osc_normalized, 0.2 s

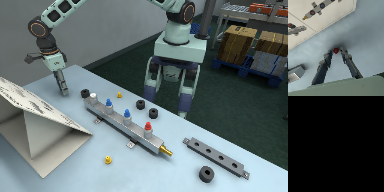R 466 -448 31, 0 0 -100, -49 -87 0, 34. Base. Camera 931 101 496, -74 -23 -63, -31 95 3

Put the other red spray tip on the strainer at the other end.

[0.000, 0.000, 0.000, 0.000, 0.000, 0.000, 1.00, 0.000, 0.000, 0.000]
